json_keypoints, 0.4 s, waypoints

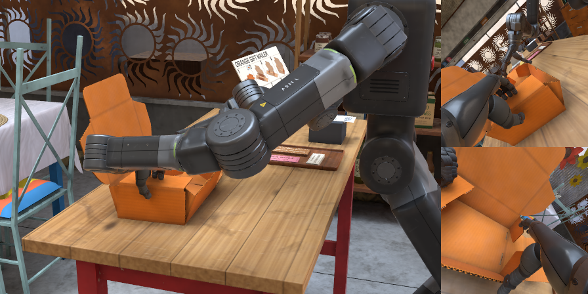R 448 -29 75, 15 -1 -99, 99 -8 15, 96, tips 14 -30 111, 21 124 112, 4 126 112, -12 122 112, -29 118 91. L 480 199 85, -1 -46 -89, 7 88 -46, 46, tips 15 -16 124, 21 -77 125, 3 -79 125, -13 -77 122, -28 -79 109. Base. Camera -69 1402 574, 29 -91 -29, -95 -31 0
{"right": {"points": [430.4, -27.4, 193.2, 391.3, -24.2, 65.9, 505.5, -33.7, 83.3], "thumb": [14.4, -30.2, 111.2], "index": [20.7, 123.6, 111.8], "middle": [3.5, 125.9, 111.8], "ring": [-12.3, 121.5, 111.9], "little": [-28.8, 118.3, 91.1]}, "left": {"points": [481.8, 254.5, 191.7, 482.6, 228.5, 69.9, 477.8, 169.7, 100.6], "thumb": [15.4, -16.2, 124.2], "index": [20.9, -76.7, 125.1], "middle": [3.4, -78.5, 125.0], "ring": [-12.6, -76.9, 121.7], "little": [-27.6, -79.1, 109.3]}, "base": [0.0, 0.0, 0.000]}

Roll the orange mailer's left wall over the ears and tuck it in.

{"right": {"points": [445.1, -26.9, 194.6, 406.4, -23.5, 67.1, 520.6, -33.1, 85.0], "thumb": [15.3, -27.2, 113.2], "index": [20.8, 123.2, 112.1], "middle": [3.5, 125.5, 111.9], "ring": [-12.3, 121.5, 112.9], "little": [-28.8, 118.2, 91.3]}, "left": {"points": [482.2, 253.7, 187.1, 482.5, 227.8, 65.6, 477.9, 170.7, 94.7], "thumb": [15.5, -16.3, 124.2], "index": [20.9, -76.2, 125.3], "middle": [4.4, -74.3, 124.8], "ring": [-12.6, -77.0, 121.7], "little": [-27.6, -79.3, 109.3]}}
